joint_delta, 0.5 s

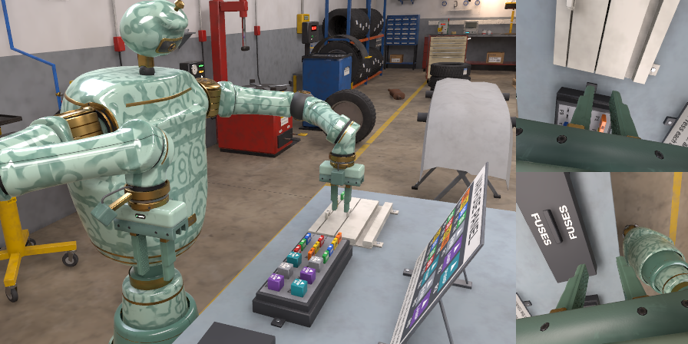R joints 111 84 -97 124 -123 118 -93, 355 -384 222, -1 0 -100, -100 -7 1, 40. L joints 84 46 -86 99 114 -105 -3, 487 235 114, 0 0 -100, 100 1 0, 22. Torso joints 357. Base. Camera 819 -911 618, -43 84 -32, 90 45 -3

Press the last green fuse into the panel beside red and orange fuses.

R500500500500499500500500 L453686535536489530337500 B500500500
